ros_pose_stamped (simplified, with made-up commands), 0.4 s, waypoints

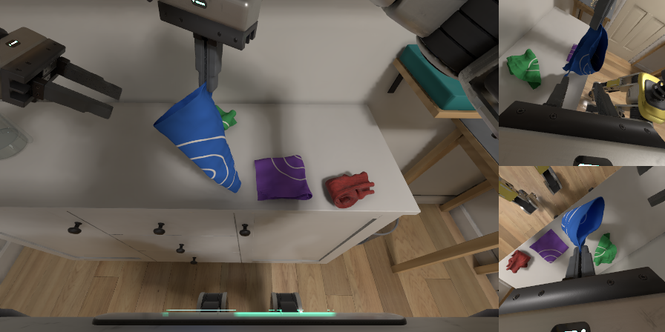R 408 64 1097, 0 17 -98, 37 92 16, 2. L 387 224 1078, 6 -79 -61, -98 -17 13, 48. Base. Head 0 54. Camera 113 0 1280, 58 0 -81, 0 -100 0
right_pose: {position: {x: 0.4083, y: 0.0641, z: 1.0967}, orientation: {x: -0.187, y: -0.978, z: -0.085, w: 0.017}}
right_gripper: {position: 0.0025}
left_pose: {position: {x: 0.3869, y: 0.2238, z: 1.0777}, orientation: {x: 0.705, y: -0.556, z: 0.298, w: 0.325}}
left_gripper: {position: 0.0479}
base: {forward: 0.0000, left: 0.0000, turn_left: 0.000}
head: {pan: 0.000, tilt: 0.948}

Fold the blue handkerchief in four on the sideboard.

right_pose: {position: {x: 0.4082, y: 0.0641, z: 1.0968}, orientation: {x: -0.186, y: -0.979, z: -0.085, w: 0.016}}
right_gripper: {position: 0.0000}
left_pose: {position: {x: 0.3605, y: 0.1929, z: 1.0747}, orientation: {x: 0.768, y: -0.455, z: 0.300, w: 0.337}}
left_gripper: {position: 0.0449}
